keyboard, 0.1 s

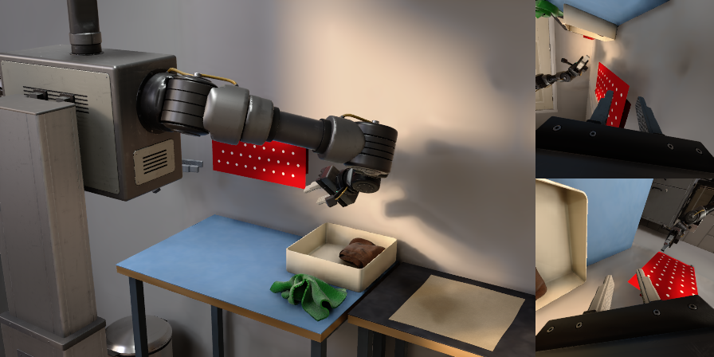R 125 631 1722, -59 49 65, -70 -71 -9, 40. L -229 634 2000, 99 5 -15, 15 0 99, 40. Base. Camera 1640, 0 32 95, 100 1 0

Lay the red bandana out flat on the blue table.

R> w5 i6 l3
